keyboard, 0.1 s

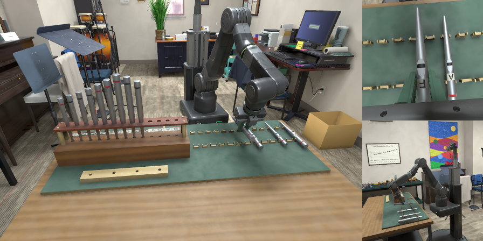R 264 453 754, -2 92 40, 99 -3 10, 19. Base. Camera 541, 0 48 88, 100 0 0

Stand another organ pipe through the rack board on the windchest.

> a15 r15 s2 k4 x10
